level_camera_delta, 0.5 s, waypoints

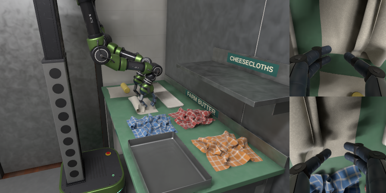R 22 547 1170, 13 99 4, 94 -14 31, 25, tips 0 -22 145, 12 21 146, -12 21 146. L -26 547 1356, 13 99 4, -94 14 -30, 25, tips 0 21 146, 12 -21 146, -12 -21 147. Base. Camera 1393, 0 39 92, 100 1 0

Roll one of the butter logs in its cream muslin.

R502468501506500482493t500504500i500498500m500497500 L494467525506500482496t500498500i500502500m500502500 B500500500
